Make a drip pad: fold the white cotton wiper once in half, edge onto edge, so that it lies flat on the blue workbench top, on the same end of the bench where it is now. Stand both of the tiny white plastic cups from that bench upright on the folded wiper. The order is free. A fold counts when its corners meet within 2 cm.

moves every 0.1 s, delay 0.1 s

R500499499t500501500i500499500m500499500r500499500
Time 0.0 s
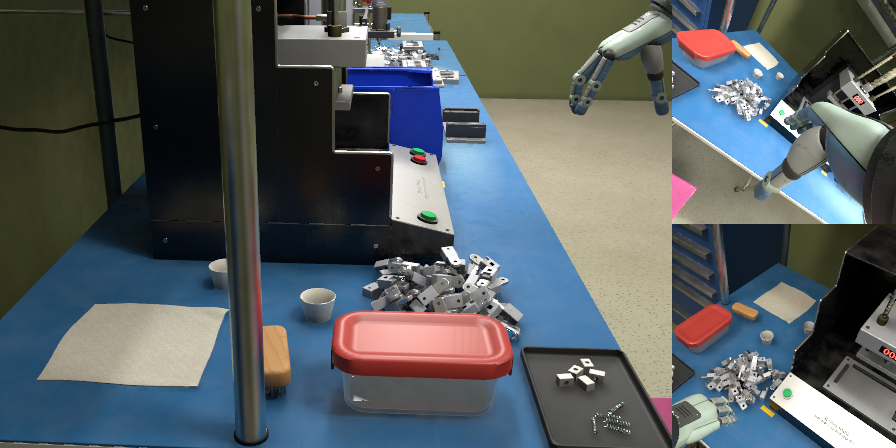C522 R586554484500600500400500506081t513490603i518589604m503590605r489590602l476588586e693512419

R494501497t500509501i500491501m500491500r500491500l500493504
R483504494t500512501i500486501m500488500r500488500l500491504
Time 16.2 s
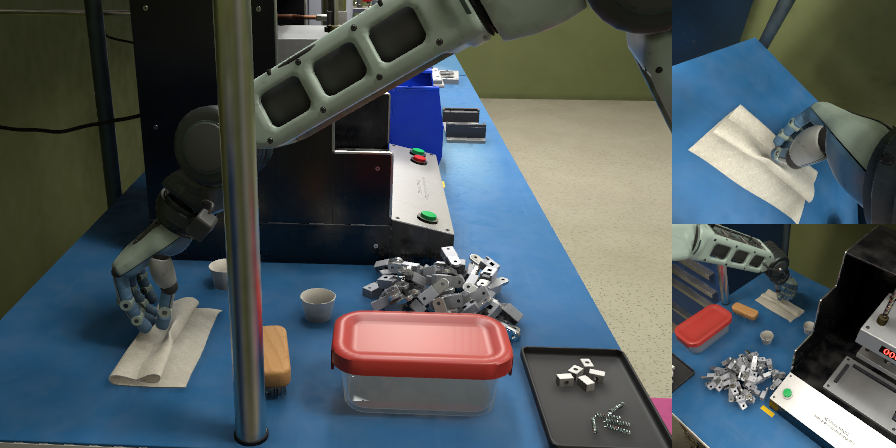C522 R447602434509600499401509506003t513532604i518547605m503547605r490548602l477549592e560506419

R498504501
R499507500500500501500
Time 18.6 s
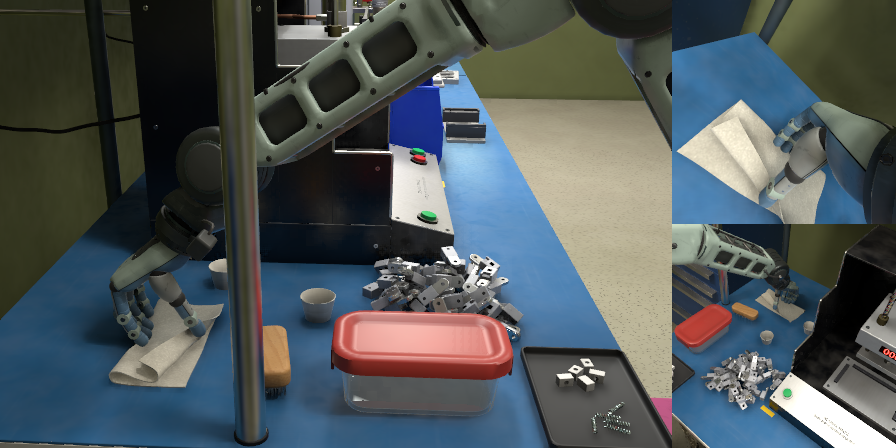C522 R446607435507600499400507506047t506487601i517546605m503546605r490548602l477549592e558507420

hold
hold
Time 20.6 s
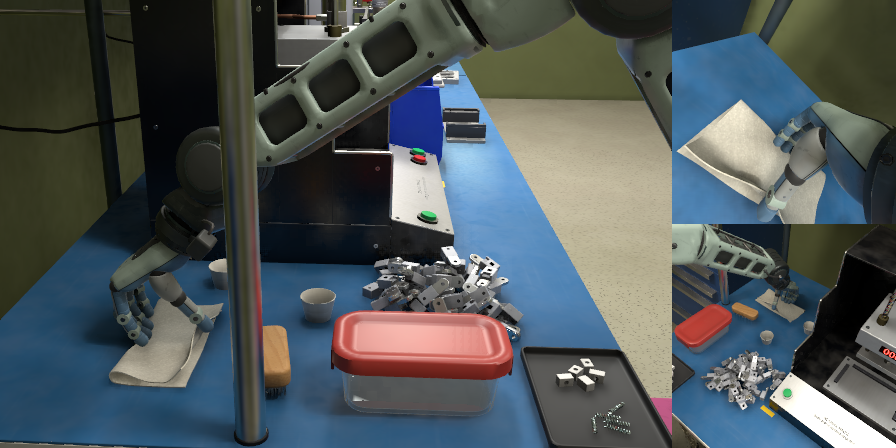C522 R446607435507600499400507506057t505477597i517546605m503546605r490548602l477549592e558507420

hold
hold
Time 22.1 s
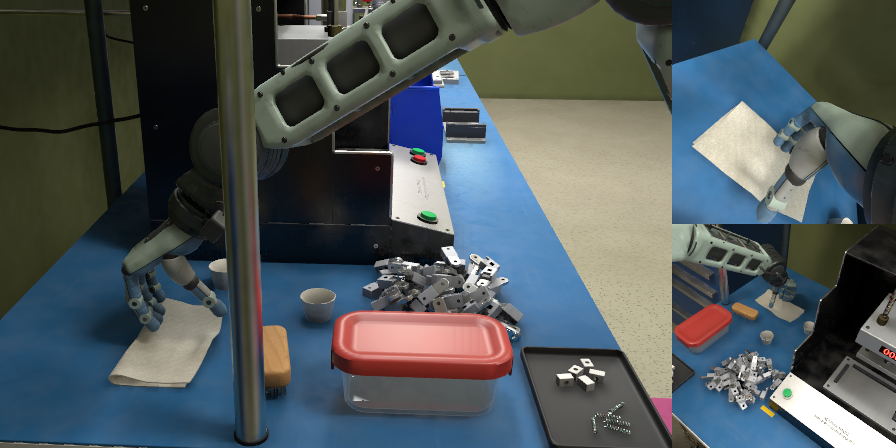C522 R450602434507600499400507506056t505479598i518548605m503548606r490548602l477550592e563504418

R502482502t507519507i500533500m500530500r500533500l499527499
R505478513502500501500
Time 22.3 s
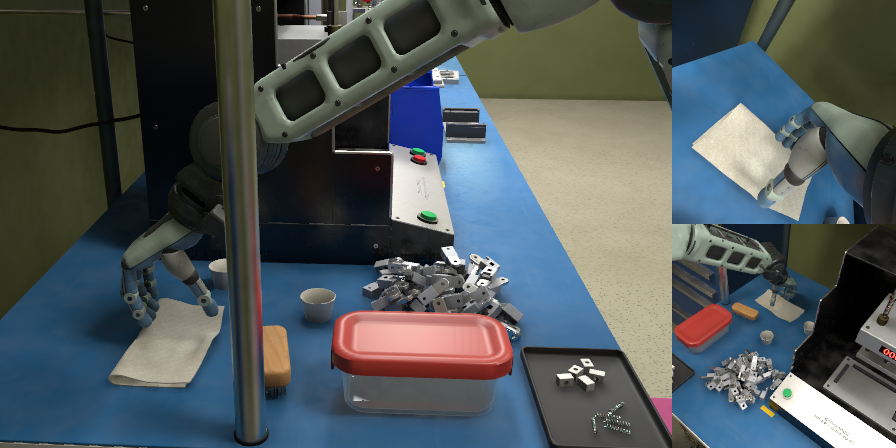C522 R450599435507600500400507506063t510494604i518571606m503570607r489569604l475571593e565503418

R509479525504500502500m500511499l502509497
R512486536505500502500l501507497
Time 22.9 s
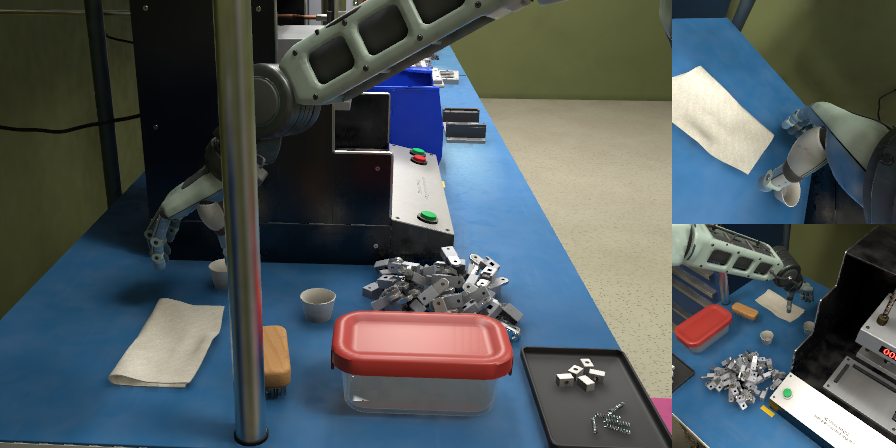C522 R457594459503599511400502507070t512498605i518580605m503580606r490581602l477579590e571499426

R512506538505500501500l499503499
R509505528504500501500
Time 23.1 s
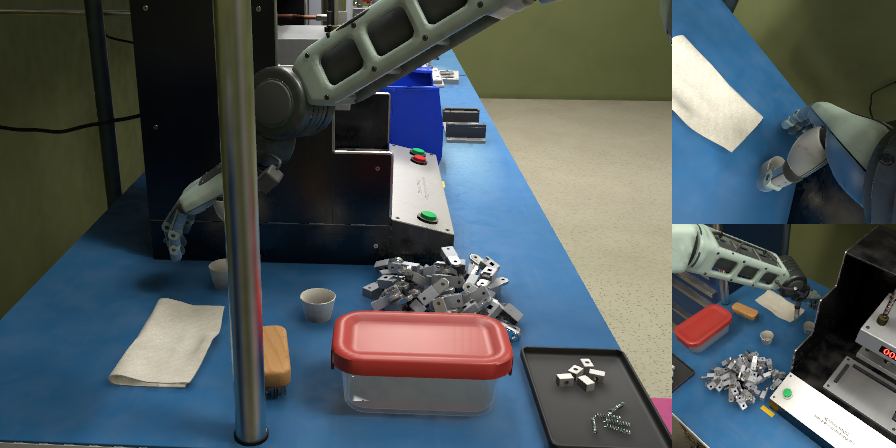C522 R460595468502599515400501507070t512498605i518580605m503580606r490581602l477579590e572499430

R507503518503500501500
R504500508
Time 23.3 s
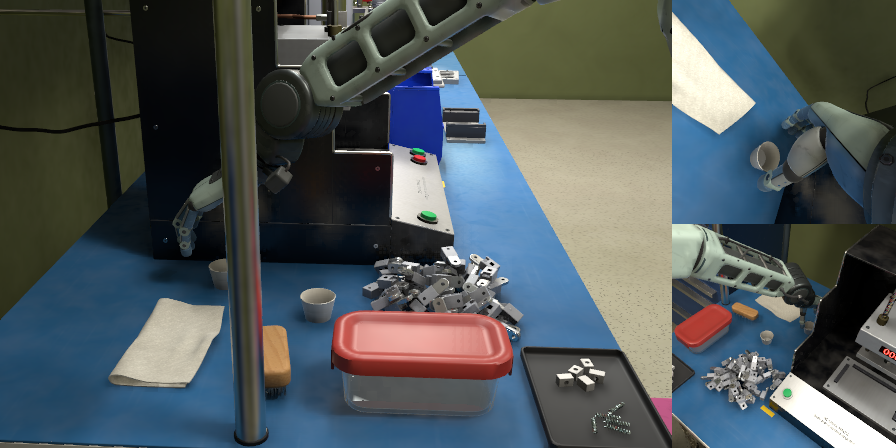C522 R461596472501599517400500507070t512498605i518580605m503580606r490581602l476581589e572499431

R502499503
hold
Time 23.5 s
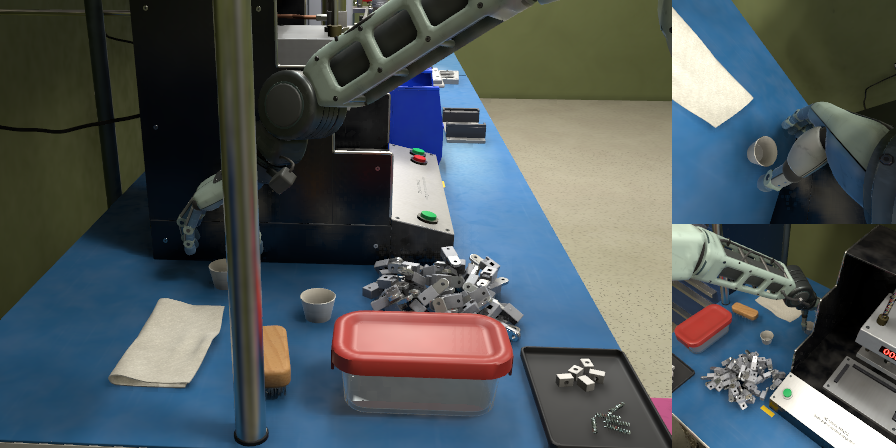C522 R461597473501598517400500507070t512498605i518580605m503580606r490581602l476581589e572499432

hold
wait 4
R502508497t500508500i500492500m500492500r500491500l501493502
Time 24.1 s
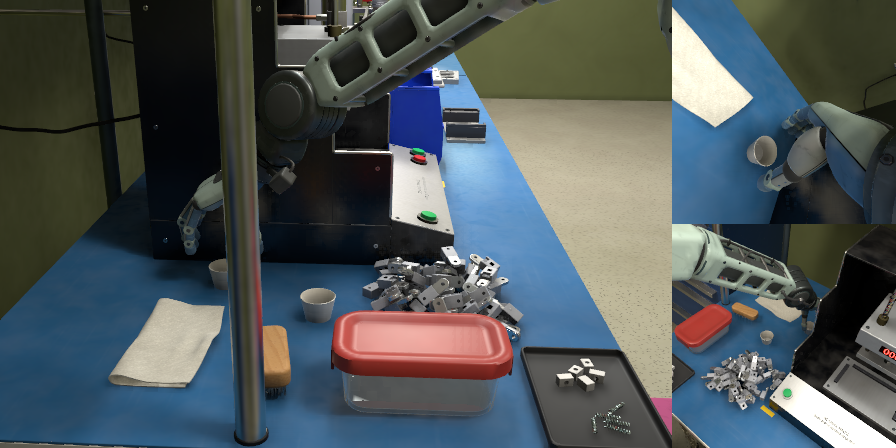C522 R461597473501598517400500507070t512498605i518580605m503580606r490581602l476581589e572499432

R503516495t500511500i500488500m500489500r500488500l501489502
R502519496t500511500i500488500m500489500r500488500l500490502
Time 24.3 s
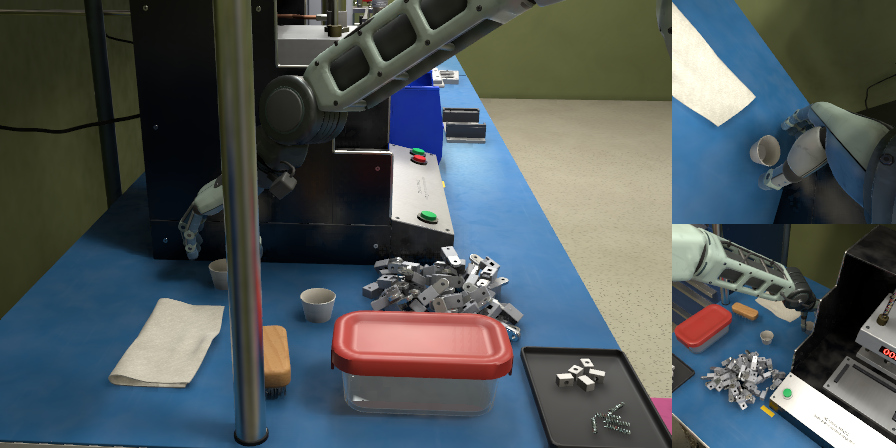C522 R462600472501598517400500507057t512504605i518573605m503574606r490573602l477574591e571499432

R501516498t500510500i500489500m500488500r500488500l500487500
R501510500t500510500i500488500m500488500r500488500l500487500
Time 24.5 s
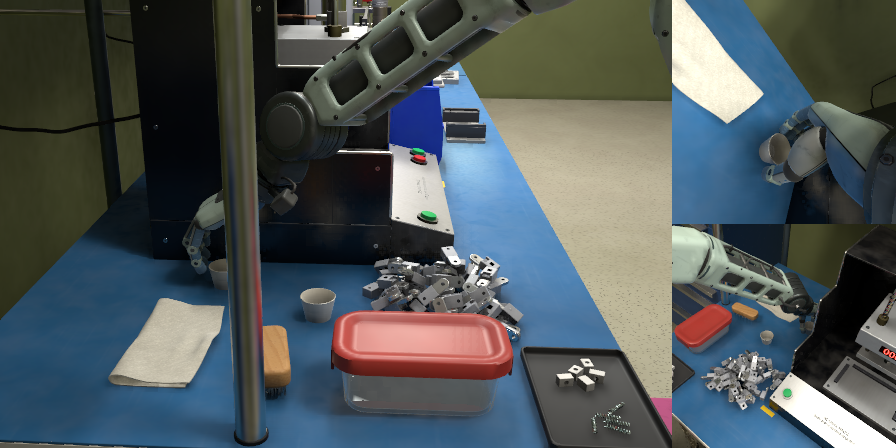C522 R462604472501598517400500507044t512510605i518566605m503567606r490566602l477568592e569500433

Rt500510500i500490500r500493500l500494500
Rt500509500m500494500r500495500l500496500
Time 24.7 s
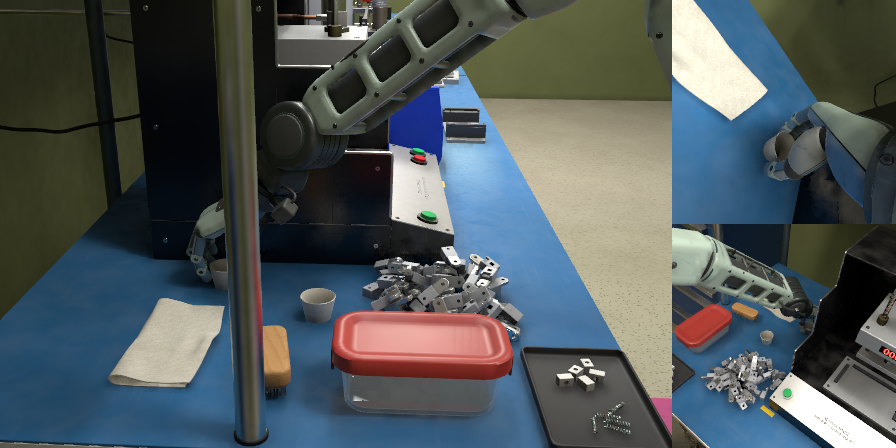C522 R462605472501598517400500507032t512515605i518560606m503560606r490559602l477560592e569500433

Rt501501499i500499499m500499499r500495500l500496500
Rt501502499i500498499
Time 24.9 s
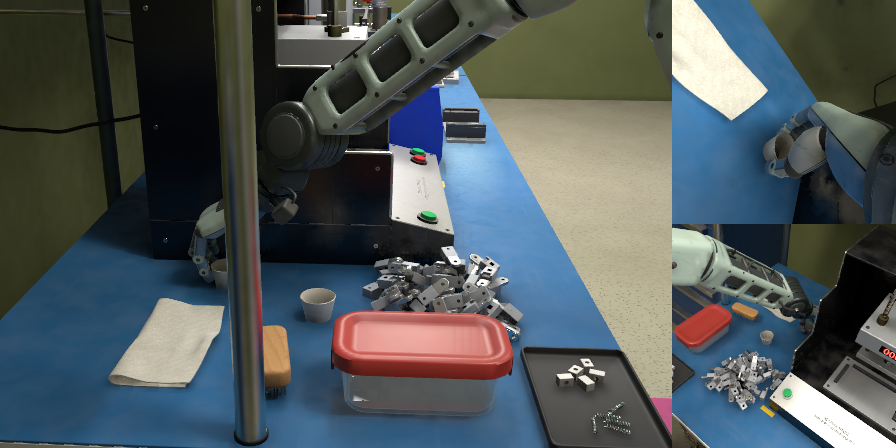C522 R462605472501598517400500507031t512516605i518559606m503559606r490557602l477558592e569500433

hold
Rt500506499i500495500m500496500r500496500l500496500
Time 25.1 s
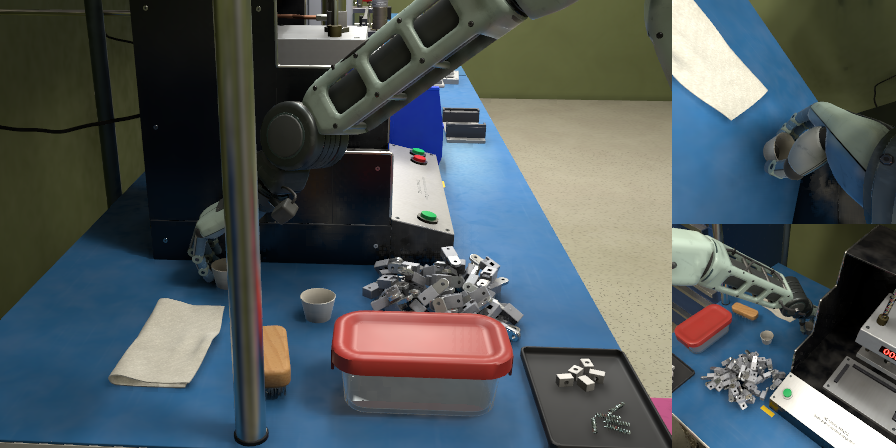C522 R462605472501598517400500507032t513515604i518559605m503560605r490555602l477556592e569500433

hold
hold
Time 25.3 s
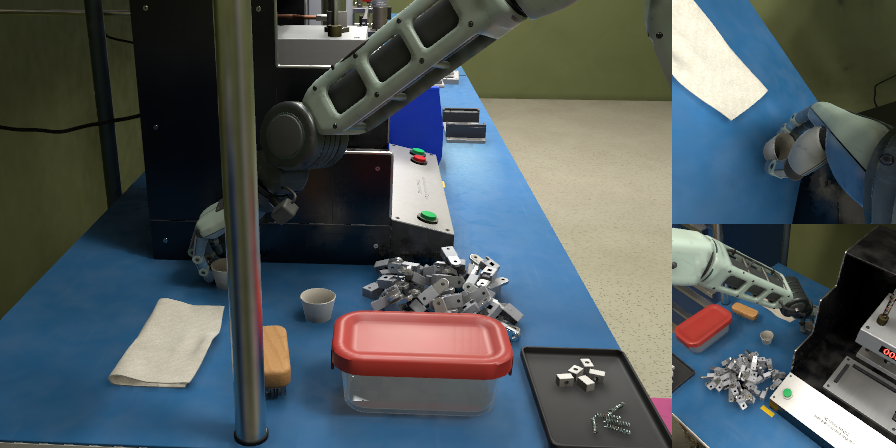C522 R462605472501598517400500507030t513516604i518558606m503558606r490552602l477554592e569500433

hold
hold
R500488498
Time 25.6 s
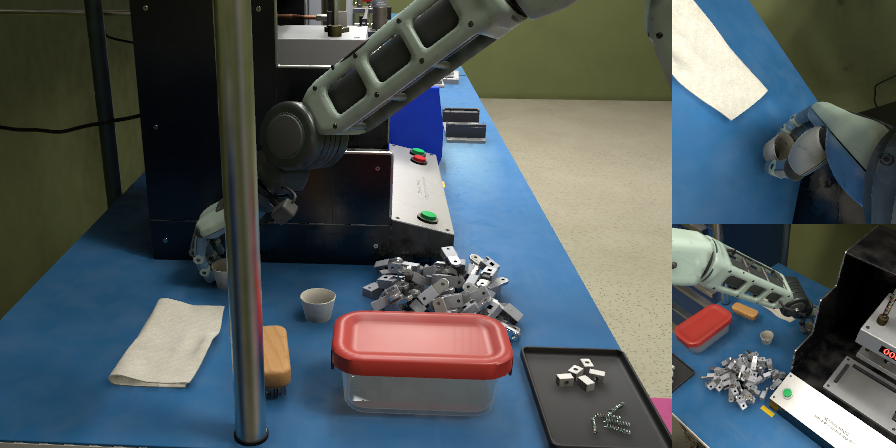C522 R462605472501598517400500507030t513515604i518558606m503558606r490551602l477553592e569500433

R499477493
R495474478
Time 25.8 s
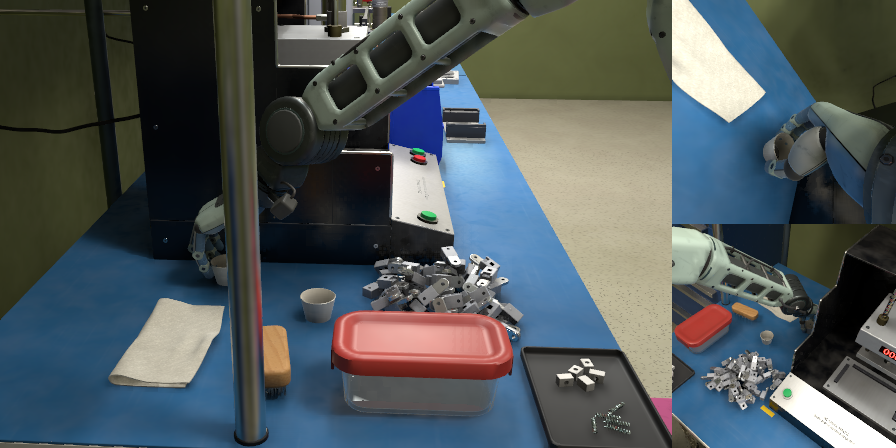C522 R462601471501599517400500507030t513515604i518558606m503558606r490551602l477553592e571500431

R490478463
R487489453
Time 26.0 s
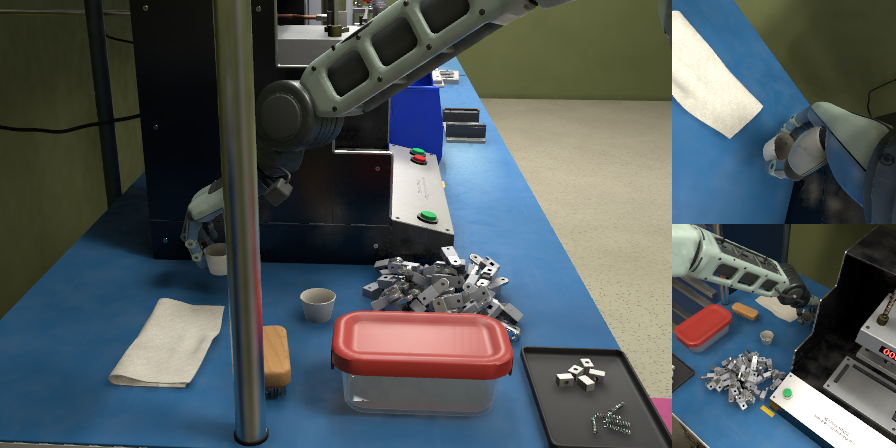C522 R459596463501599517400500507030t513515604i518558606m503558606r490551602l477553592e572499426

R487499450e493506465
R489511459
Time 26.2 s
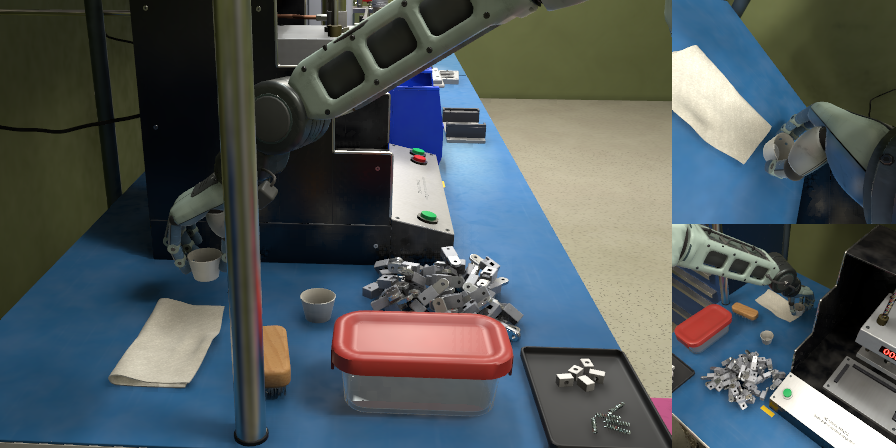C522 R456596452501598517400500507030t513515604i518558606m503558606r490551602l477553592e570500419

R492519470
R496520485
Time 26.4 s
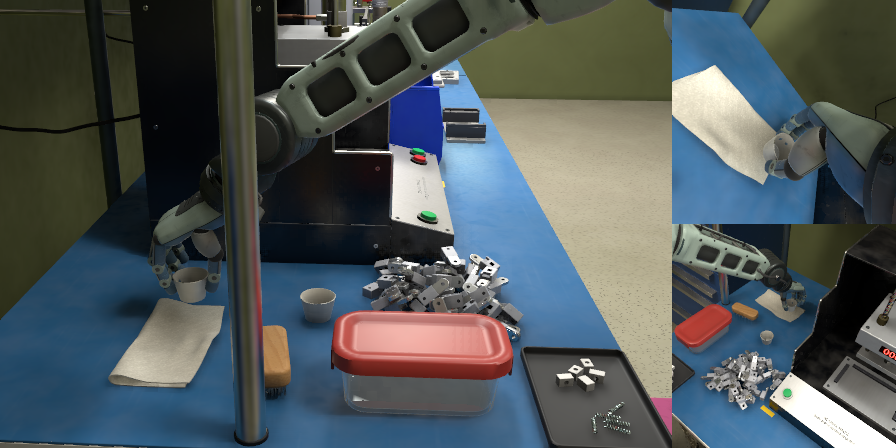C522 R454600446501598517400500507030t513515604i518558606m503558606r490551602l477553592e567502414

R500516495
R501508500
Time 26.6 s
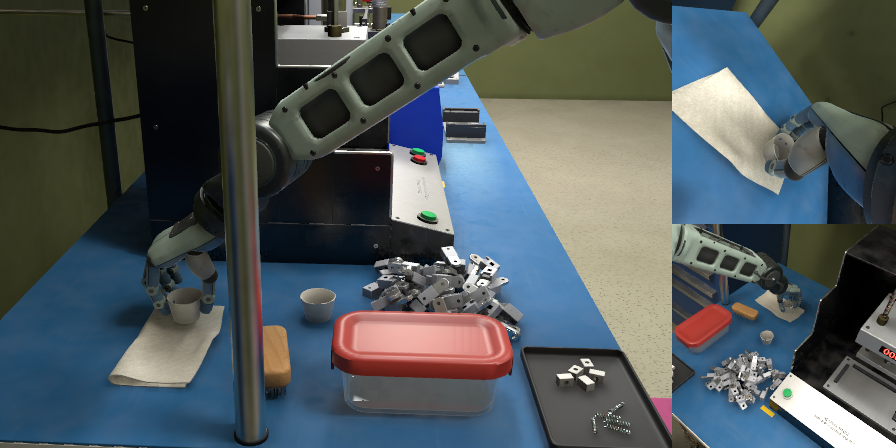C522 R454604444501598518400500507030t513515604i518558606m503558606r490551602l477553592e566503414

hold
R500499499
